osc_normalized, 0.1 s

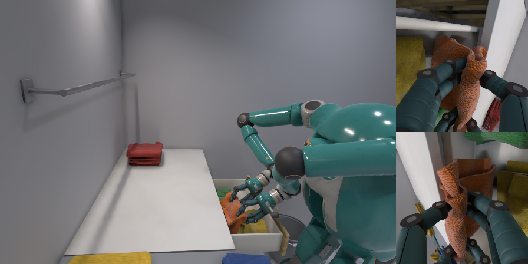R 363 -187 775, 78 12 -61, -61 0 -79, 5, tips 0 -19 145, 12 3 147, -12 4 147. L 361 -78 774, 80 0 -60, 60 5 80, 6, tips 0 25 145, 12 1 145, -12 1 146. Base. Camera 668 642 1356, -13 -95 -29, -99 12 6

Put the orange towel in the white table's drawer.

[-0.022, 0.001, -0.018, 0.003, 0.007, -0.007, 0.99, 0.000, 0.000, 0.000, 0.000, 0.000, 0.000, 0.000, 0.000, 0.000, -0.020, 0.001, -0.020, -0.002, 0.010, -0.007, 1.00, 0.000, 0.000, 0.000, 0.000, 0.000, 0.000, 0.000, 0.000, 0.000, 0.000, 0.000, 0.000]
